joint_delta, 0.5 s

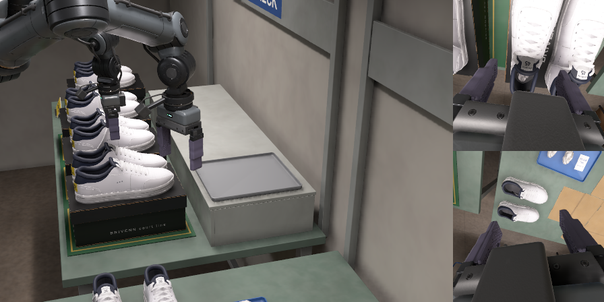R joints 1 116 -14 122 -66 16 122, 331 -489 434, 0 0 -100, 0 -100 0, 94. L joints 92 10 -111 80 -70 5 132, 512 38 296, 1 0 -100, -48 -88 0, 94. Torso joints 686. Base. Camera -466 -1415 1004, 65 64 -42, 70 -72 0

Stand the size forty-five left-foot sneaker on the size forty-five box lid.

R499500500500500499500500 L621540486625493577574500 B500500500
